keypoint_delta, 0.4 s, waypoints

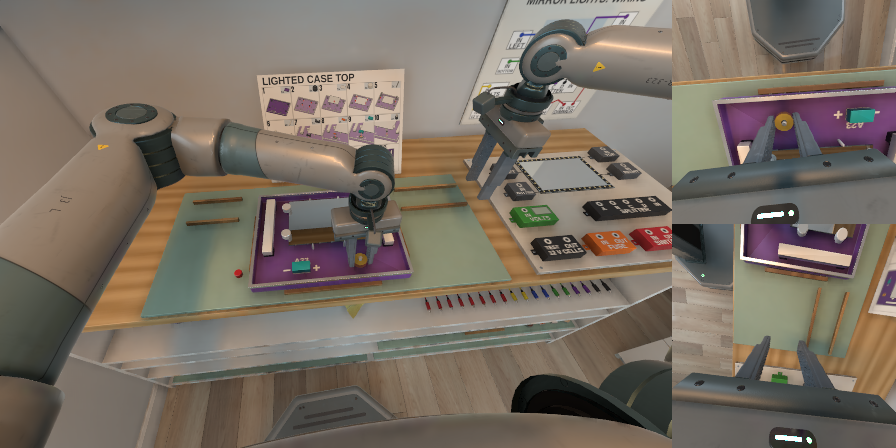R 318 402 441, 0 100 0, -10 0 99, 50. L 57 535 331, 0 100 0, -98 0 -18, 33. Base. Camera 574, 0 77 63, 100 0 0

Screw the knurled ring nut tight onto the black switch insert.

R500500500 L499502501522500539477500458 B500500500
